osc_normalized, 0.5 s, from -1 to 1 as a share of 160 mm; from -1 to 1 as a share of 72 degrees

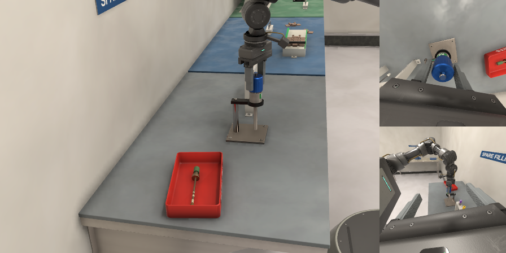R 396 -176 444, 21 97 -15, 96 -16 24, 110. L 541 192 176, 0 0 -100, 47 88 0, 52. Camera 437 1433 662, 22 -87 -45, -97 -22 -6

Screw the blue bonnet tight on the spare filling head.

[0.000, 0.000, 0.000, 0.000, 0.000, 0.000, -1.00, 0.002, 0.005, -0.001, 0.001, -0.001, -0.140, 0.82]
